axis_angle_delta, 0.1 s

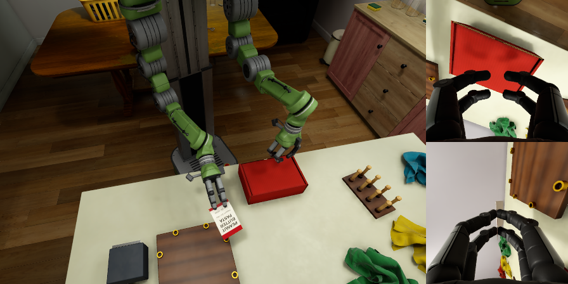R 636 -226 170, 94 -22 -25, -25 6 -97, 0, tips 18 -5 146, 18 6 146, -18 6 146, -18 -5 146. L 585 91 170, 7 -13 -99, -3 99 -14, 20, tips 18 18 130, 18 -18 131, -18 -18 131, -18 18 131. Base. Camera 905 -378 929, -55 28 -79, 49 87 -3

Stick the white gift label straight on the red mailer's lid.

right position: -0.7 3.1 -0.1; rotation: -0.19 -0.22 -0.96 1.6; gripper: 0.0; thumb: 0.0 1.2 -0.6; index: 0.0 -1.7 -0.8; middle: 0.0 -1.6 -0.8; ring: 0.0 1.8 -0.9
left position: 3.0 0.8 -0.8; rotation: 0.00 0.01 -1.00 5.5; gripper: 2.0; thumb: 0.0 0.0 0.1; index: 0.0 0.0 0.0; middle: 0.0 0.0 0.0; ring: 0.0 0.0 0.0
base: 0.0 0.0 0.0
